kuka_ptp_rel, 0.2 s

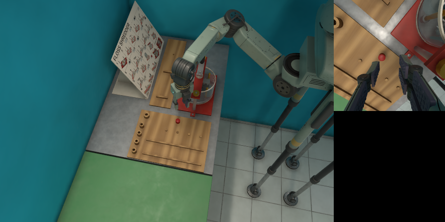R joints 33 108 -82 104 -70 93 120, 667 175 928, -1 -1 -100, -73 -68 1, 36. Torso joints 609. Base. Camera 538 891 2009, 14 -52 -84, -96 -26 0

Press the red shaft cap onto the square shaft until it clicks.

PTP_REL {A1 -2.66, A2 -2.29, A3 -3.65, A4 0.05, A5 -3.42, A6 -2.56, A7 -1.86}
